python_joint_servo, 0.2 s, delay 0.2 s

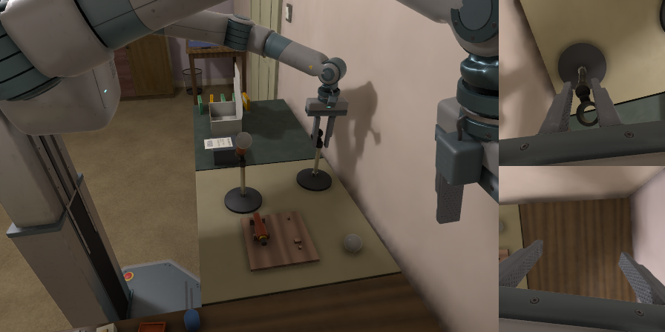R joints 110 -7 100 97 -92 -75 103, 602 -575 1231, 27 -10 -96, -24 -97 3, 128. L joints 77 15 -94 58 -97 77 -54, 743 112 949, 0 0 -100, -99 15 0, 32. Torso joints 871. Base. Camera 320 -722 1494, 16 80 -58, 98 -20 0
right.servo_j([1.913, -0.126, 1.740, 1.701, -1.612, -1.304, 1.801])
right.gripper.move(0.128)
left.servo_j([1.347, 0.264, -1.642, 1.019, -1.688, 1.345, -0.951])
left.gripper.move(0.032)
torso.move(0.871)
base.move(0.000, 0.000, 0.000)

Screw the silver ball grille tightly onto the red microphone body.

left.servo_j([1.412, 0.290, -1.626, 1.102, -1.663, 1.411, -0.902])
left.gripper.move(0.044)
